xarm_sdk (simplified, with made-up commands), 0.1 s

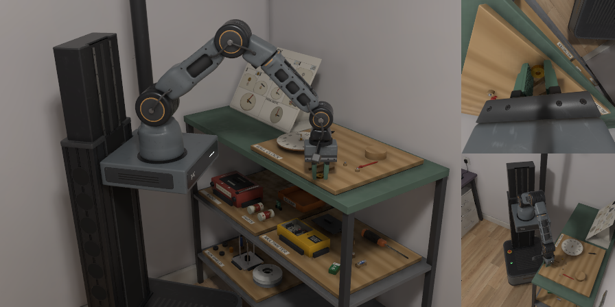R 550 67 30, 0 0 -100, -98 -22 0, 22. Base. Camera 793 -1488 765, -30 87 -39, 95 31 -4
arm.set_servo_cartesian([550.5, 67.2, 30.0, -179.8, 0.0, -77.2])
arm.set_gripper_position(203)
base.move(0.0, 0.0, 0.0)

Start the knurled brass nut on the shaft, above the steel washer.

arm.set_servo_cartesian([551.4, 67.5, 39.0, -179.6, 0.0, -77.2])
arm.set_gripper_position(0)
base.move(0.2, 0.0, 0.0)
